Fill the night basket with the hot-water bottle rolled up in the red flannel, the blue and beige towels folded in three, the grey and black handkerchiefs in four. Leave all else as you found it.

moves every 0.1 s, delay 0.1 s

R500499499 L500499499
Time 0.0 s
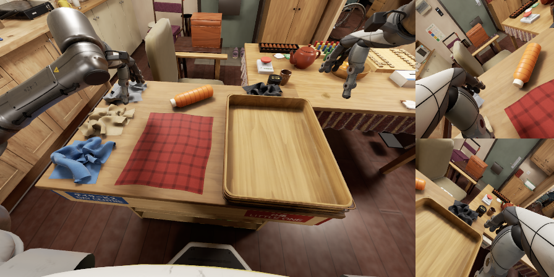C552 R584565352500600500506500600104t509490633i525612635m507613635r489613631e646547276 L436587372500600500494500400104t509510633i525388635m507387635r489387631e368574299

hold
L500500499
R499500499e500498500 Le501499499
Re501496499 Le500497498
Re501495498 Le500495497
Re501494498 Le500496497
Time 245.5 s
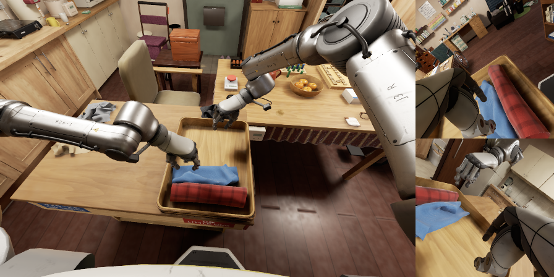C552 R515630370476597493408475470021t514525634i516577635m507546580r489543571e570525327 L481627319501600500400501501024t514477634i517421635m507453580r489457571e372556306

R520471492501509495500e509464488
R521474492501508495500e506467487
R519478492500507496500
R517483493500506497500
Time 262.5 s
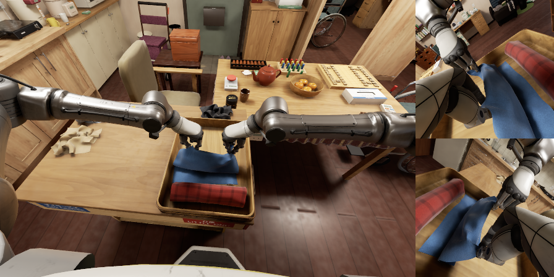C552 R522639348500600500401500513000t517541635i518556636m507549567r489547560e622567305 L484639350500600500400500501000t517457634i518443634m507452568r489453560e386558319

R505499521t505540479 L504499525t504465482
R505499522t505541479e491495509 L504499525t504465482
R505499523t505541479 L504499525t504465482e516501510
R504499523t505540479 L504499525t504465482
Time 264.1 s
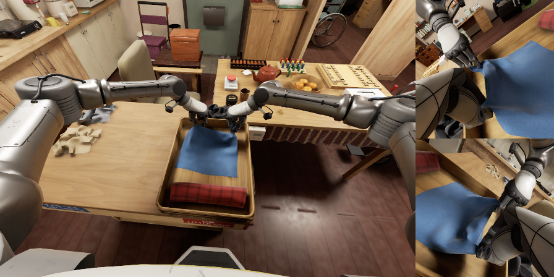C552 R528644377500600500401500513000t517541635i518556636m507549567r489547560e609569314 L489645383500600500400500501000t517457634i518443634m507452568r489453560e405566328

Rt505540479 Lt504465482
Rt505541479 Lt504465482
Rt505541479 Lt504465482
Rt505540479 Lt504465482
Rt505540479 Lt504465482
R500498499t505540479 L499498499t504465482
Rt505541479 Lt504465482
Rt505541479 Lt504465482
Rt505541479 Lt504465482
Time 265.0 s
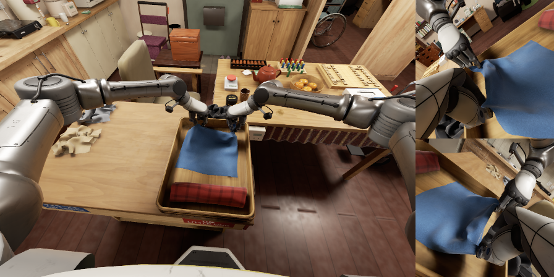C552 R528644378500600500401500513000t517541635i518556636m507549567r489547560e609569314 L489645383500600500400500501000t517457634i518443634m507452568r489453560e405566328

Rt505540479 Lt504465482
Rt505540479 Lt504465482
R500501499t505541479 L500501499t504465482e505499502
R500502500t505541479 L500502499t504465482e505499502
R501504501t505541479 L500503500t504465482e506504502
R501505502t505540479 L500504501t504465482e506507501
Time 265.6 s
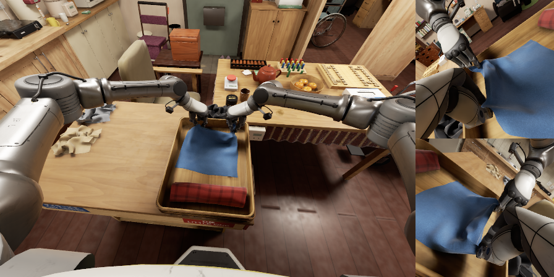C552 R528645378500600500401500513000t517541635i518556636m507549567r489547560e609570314 L489646384500600500400500501000t517457634i518443634m507452568r489453560e406566328

R500505502t505540479 L500504501t504465482
R500505502t505541479 L500504501t504465482
R501504502500500499500t505541479 L500503500t504465482
R500502501t505541479 L500502499t504465482
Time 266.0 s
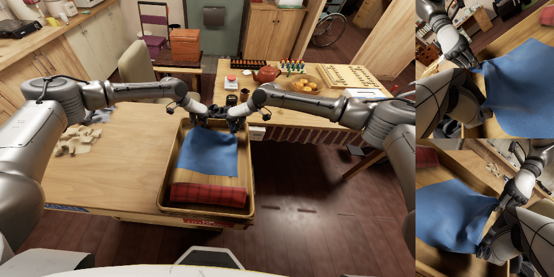C552 R528648380500600500401500513000t517541635i518556636m507549567r489547560e607572314 L489648384500600500400500501000t517457634i518443634m507452568r489453560e407567328

Rt505540479 L500500499t504465482
Rt505540479 Lt504465482
Rt505541479 Lt504465482
Rt505541479 Lt504465482
Rt505540480i508462478 Lt504466482
Rt503528487i505474487m500499503r500499502 Lt502476489i504520490m500500502r500501502
Rt500505496i501499497m500499506r500497507 L500499499500499501500t499499498i500499499m499500505r500503507
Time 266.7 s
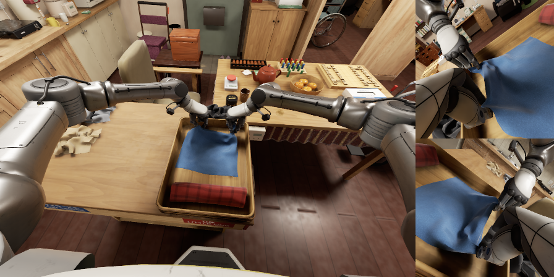C552 R528648380501600500401501513000t517540635i518556636m507548568r489547561e607572314 L490649384500600500400500501000t517457634i518443634m507452568r489453561e407568328

Rt498487499i498518500m500499511r500498507 Lt497515500i498483501m500503509r500501507
Rt498484500i498521500m500500510r500499506 L500499498500500500500t497518501i498480502m500501509r500502508
Rt497484500i498519500m500499504r500499505 Lt497516501i498483502
Rt499494500i499506500m499500502 Lt499506500i500495500m499500502
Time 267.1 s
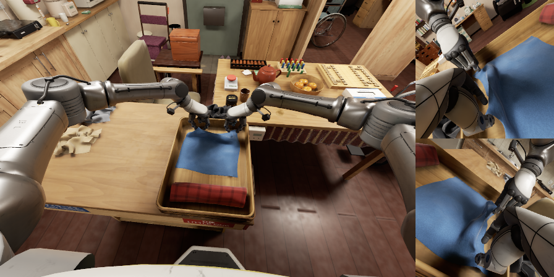C552 R528648380501600500401501513019t515526634i516576635m507547580r489544569e607572315 L489649384500600500400500500019t515474634i516424635m507453579r489456571e407567329

Lt500501500m499500502
Rt500501500i500498500 Lt500499500i500501500
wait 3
L500498499i500501500
R500494498 L500493499
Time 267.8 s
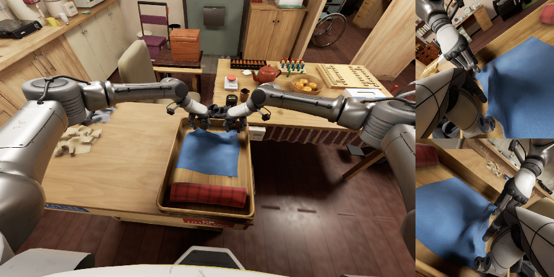C552 R528648380501600500401501513020t514526634i516576635m506547580r489543571e607572315 L489649384500600500400500500020t514474634i516423635m506453580r489457571e407567329

R500489498500500501500 L500488498
R499483497e501491502 L499483497
R497481494 L497480494
R496482485 L495481486500501500500
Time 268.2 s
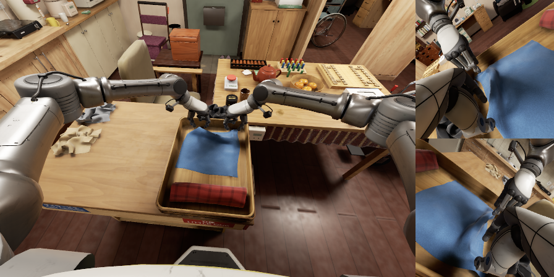C552 R528642379500600500401500513020t514526634i516576635m506547580r489543571e609567314 L489642383500600500400500500020t514474634i517424635m506453580r489457571e404563328

R495486475 L493485477500502500500
R494490470500501500500 L493489472500502500500e484490494
R494493469 L493492471500502500500e484491493
R495495469 L493495471499502500500e486495493
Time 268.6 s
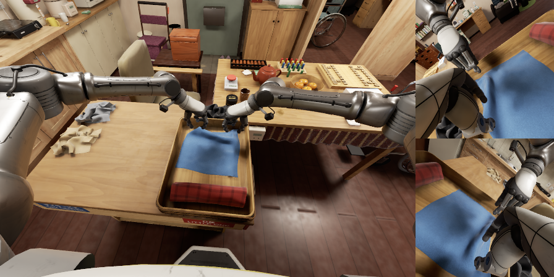C552 R525637368500600501401500514020t514526634i516576635m506547580r489543571e615564311 L486637373499600501400499503020t514474634i517424635m506453580r489457571e396558325

R495498469499501500500 L493497472499503500500e487496493
R494499469 L492499471500503500500
R494500469 L492500470500503500500
R494501468500500501500 L493501469499503500500
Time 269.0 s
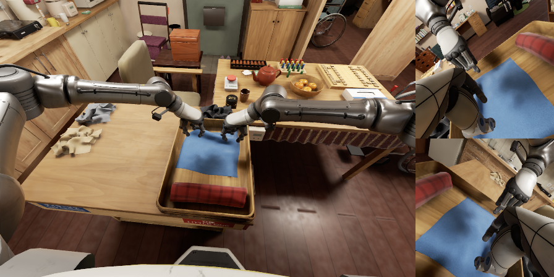C552 R523637354500600500401500515020t514526634i516576635m506547580r489543571e620564307 L483637361499600501400499507020t514474634i517424635m506453580r489457571e389556321

R494501468500501501500 L493501470499503500500
R495502469 L494502471
R494503469 L494503471500502500500e489499492
R495504470 L494504471500502500500e491500493
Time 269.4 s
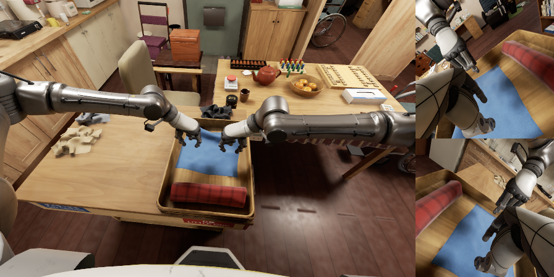C552 R521638341499600500401499516020t514526634i516576635m506547580r489543571e624568303 L480638348499600500401499510020t514474634i517424635m506453580r489457571e383556317

R496505473 L495505474e493502494
R497509479 L496509480499501500500
R498512485 L498511486
R499512491 L499511491
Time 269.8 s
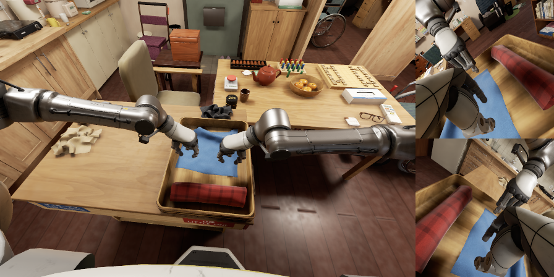C552 R520642332499600500401499516020t514526634i516576635m506547580r489543571e625573300 L479642340500600500401500512020t514474634i517424635m506453580r489457571e380557314

R499509494 L500509494
Re498501502
hold
L500499499
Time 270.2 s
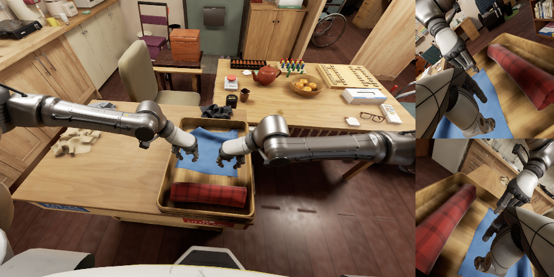C552 R519644331499600500401499515020t514526634i516576635m506547580r489543571e625574300 L479644338500600500401500512020t514474634i517424635m506453580r489457571e379559314

hold
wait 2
R500502499 L500502499
R501505499 L499504499500501500500
R501507500499499499500 L499507499499502500500
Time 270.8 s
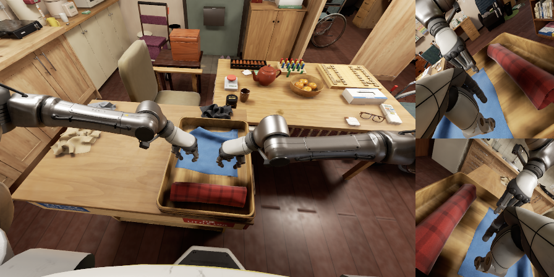C552 R519645331499600500401499515020t514526634i516576635m506547580r489543571e625575300 L478645338500600500401500513020t514474634i517424635m506453580r489457571e380559314

R501508500 L498509499499502500500
R500511500499499500500 L498511499499502500500
R500513500499499500500 L498512499
R500512500499499500500 L499512499500501500500
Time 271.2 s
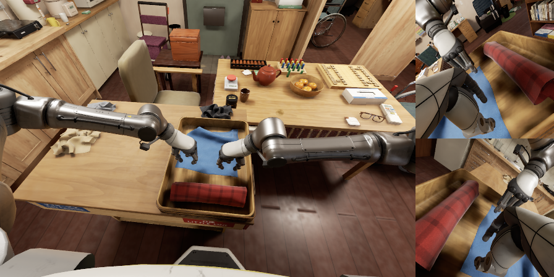C552 R520650331500600498401500514020t514526634i516576635m506547580r489543571e624576300 L478650338500600498401500515020t514474634i517424635m506453580r489457571e381562314

R500511499 L500511499
R501510499 L501510498
R501509498 L500508499
R500506498 L500506499
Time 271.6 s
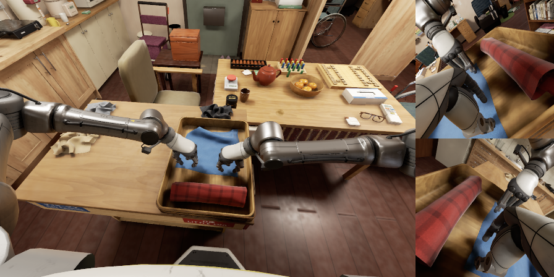C552 R520655331500600497401500513020t514526634i516576635m506547580r489543571e623579300 L477655338500600498401500516020t514474634i517424635m506453580r489457571e382565314

R499504499 L500504499
hold
hold
Rt500507499i500494499m500500499r500500499
Rt501512498i501489498m500500496r500500497
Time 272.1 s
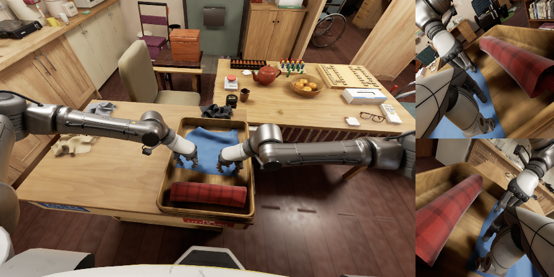C552 R520656332500600497401500513019t515526634i516575635m506547580r489543571e623580300 L477656339500600498401500516020t514474634i517424635m506453580r489457571e382566315

Rt501514497i502487497 Li499501500
Rt500508498i501491498m500500497r500500497
Rt499501500i500498500m500500497r500500497 Li499502500
Rt498487503i498512503m500500502r500500503
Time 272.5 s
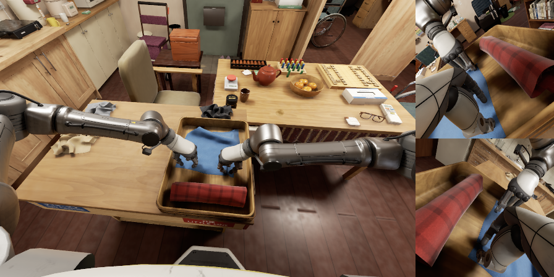C552 R520656331500600497401500513000t517539631i518563633m506547575r489543567e623580300 L478656338500600498401500516020t514474634i516424635m506453580r489457571e382566315

Rm500499504
Rt498490502i498511502r500500504
Rt499494501i499507501m500500502
Rt499494501m500501502 Li500502500
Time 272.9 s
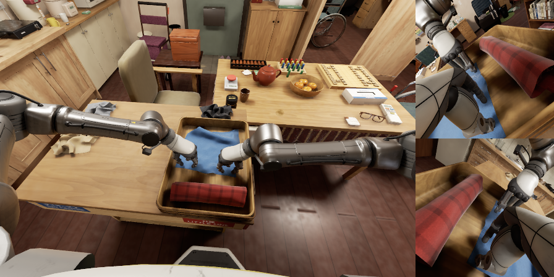C552 R520656331500600497401500513015t515528634i516574635m507546579r489543571e623580300 L478656339500600498401500516019t514474634i516424635m506453580r489457571e382566315

R500501499t501504500i500497500 L501501499t500497500i500504500
R499502499t501505500i500495500 L501502499t501496500i501506500
R498503499t501506500i500495500 L502502499t501496500
R498503500t501505500i500494500 L502502499t500496500i500506500
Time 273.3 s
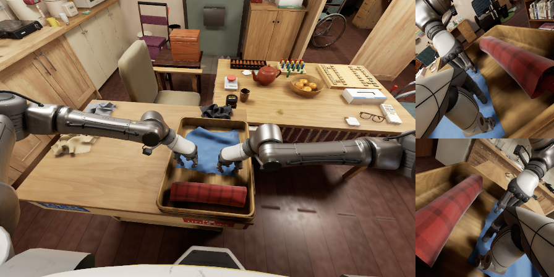C552 R519656332500600498401500513013t515530634i516572636m507547580r489543571e622580301 L478656339500600498401501516015t515471634i516427636m506453580r489457571e382566315

R498503500i501494500 L502502498t501496500i500506500
R498503500t501505500i501494500 L501502498i500506500
R498502499t500500499i500494500 L501503499t501496500i500502499
R498502499t500499500i500494500 L502503499
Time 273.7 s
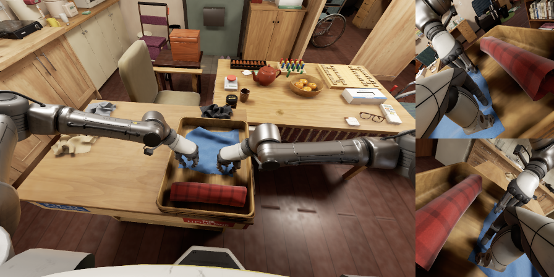C552 R518656332500600498401500513006t516534635i517566636m507547580r489543571e622580301 L479656339500600498401501516009t516467634i516432636m506453580r489457571e383567316

R498502499i501494500 L502502498t501496500
R498502499i501493499 L502501498i500498500
R498502499i501493500 L502502498t501496500
R498502499i500494500 L503502498t501496500
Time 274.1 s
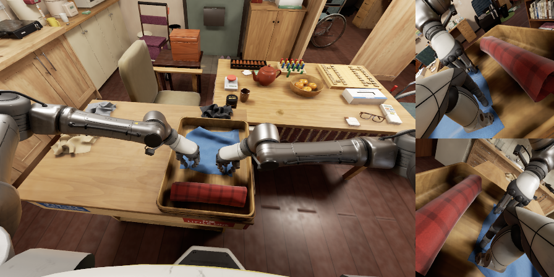C552 R517656332500600497401500514005t515532635i518558636m507547580r489543571e621581302 L480656338500600498401500516005t516464634i517433635m506453581r489457571e383567316

R498502499 L503501498i499497501
R497502499i501495499 L503502498t501496500
Rt502517496i502487495m500500498r500500499 Lt501496500
Rt504531489i505475487m500500496r500500497 Lt501496500
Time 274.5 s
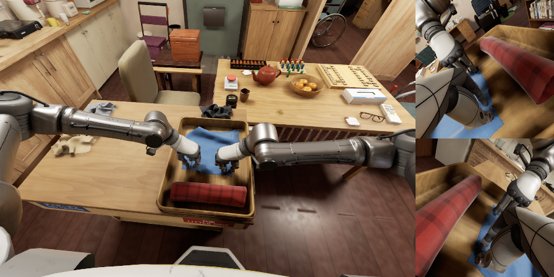C552 R516656332500600497401501513002t515531635i519552635m507547580r489543571e620581302 L481656338500600498401500516002t517460634i517432635m506453581r489457571e384567316

Rt505539482i507468479 Lt501496500
R500502499t505538482m500500497r500500497 L501501498t501496500
Rt505538483i507468480m500500497r500500497 Lt501496500
Rt505537483m500500497r500500497 L501502499t501496500
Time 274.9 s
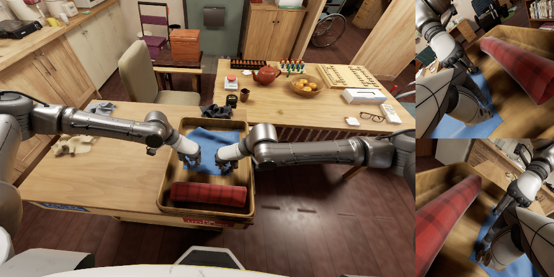C552 R516656332500600497401501513000t516536634i519550634m507547576r489543568e620581302 L481656338500600498401500516000t517456635i517432635m506453581r489457571e384567316

Rt505537483m500500497r500500497 L500502499t501495500
Rt505539482i507466478m500500497r500501497 Lt500497500i500501500
Rt505539482m500500497r500501497 Lt501486494i502514496m500500498r500500499
Rt505539482m500500497 Lt503473486i505528489m500500496r500500497
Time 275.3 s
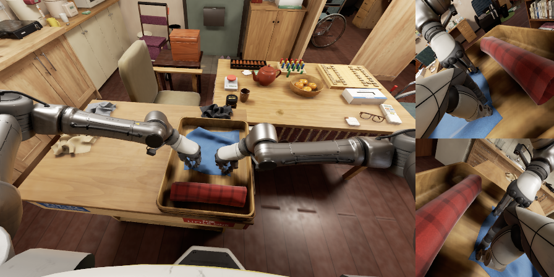C552 R516656332500600497401501513000t516536634i519550634m507547572r489544563e620581302 L481656338500600498401500516000t518451635i517433635m506453580r489457571e384567316

Rt505539482m500501497r500501498 Lt505466480i507534483
Rt505539482 Lt504466481m500500497r500500497
Rt505539482m500501499r500501499 Lt504466481m500500497r500500497
Rt505539482m500501499r500502499 L500500499t504466481m500500497r500500497
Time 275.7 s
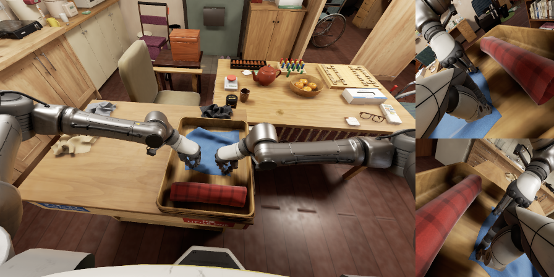C552 R516656332500600497401501513000t516537634i519551634m507548568r489545561e620581302 L481656338500600498401500516000t518450634i517436634m506453576r489457567e384567316

R500499500t505539482 L500498499t504466481m500500497r500500497
R500496500501500500500t505539482 L500495499t504466481m500500497r500499497
R499493501t505539482 L500491500500499500500t504466481m500500497r500499497
R500490501t505539481 L500489500501499500500t504466481m500500497r500499497
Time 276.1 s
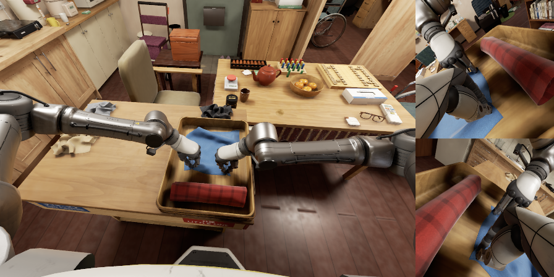C552 R516655332500600498401501513000t516537634i519551634m507549568r489547560e620580302 L481655338500600498401500516000t519450634i517436634m507452572r489456563e383566316

R500488501501501500500t505539481 L500488500501499500500t504467481m500500497r500499498
R500488501t505539481 L501488500501499500500t504467481m500499497r500499499
R500490501501500500500t505539481 L501490500501499500500t504467481r500498499
R500492501t505539481 L500493500t504467481
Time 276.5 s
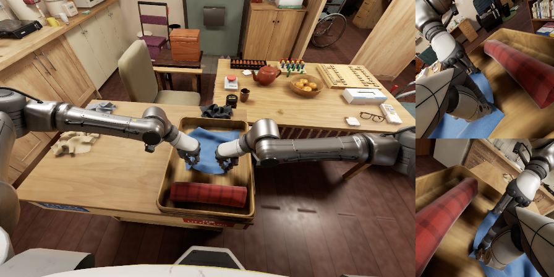C552 R516650333500600499401500514000t516537634i519551634m507549568r489547560e621578302 L481650339500600499401500514000t519450634i517436634m507452568r489455561e382564315

R501494500501500501500t505539481 L500494500500499500500t504467481
R501496500t505539481 Lt504467481
Rt505539481 L500498499t504467481
Rt505539481 Lt504467481
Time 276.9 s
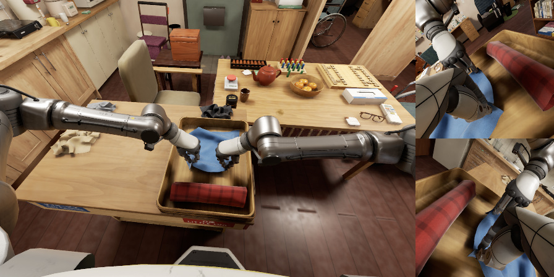C552 R516648334499600500401499514000t516537634i519551634m507549568r489547560e622577302 L481648339500600499401500513000t519450634i517436634m507451568r489453560e382563315

Rt505539481 Lt504467481
Rt505539481 Lt504467481
Rt505539481 Lt504467481
Rt505539481 Lt504467481
R500496499t505539481 L500497499t504467481
R501491500500501499500t505539481 L500492500t504467481
